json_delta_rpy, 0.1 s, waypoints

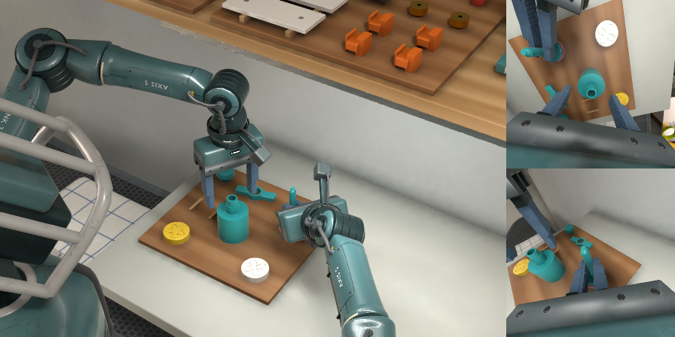R 568 80 69, 25 83 -50, 96 -28 1, 11. L 483 150 103, -1 0 -100, -98 18 0, 70. Base. Camera -102 -718 1007, 46 63 -63, 80 -60 -1

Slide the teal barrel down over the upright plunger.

{"right": {"position": {"x": 0.0, "y": -0.1, "z": -6.1}, "grip": 0.00}, "left": {"rotation": {"roll": 0.7, "pitch": -0.2, "yaw": -0.4}}, "base": {"forward": 0.1, "left": -0.2, "turn_left": 0.0}}
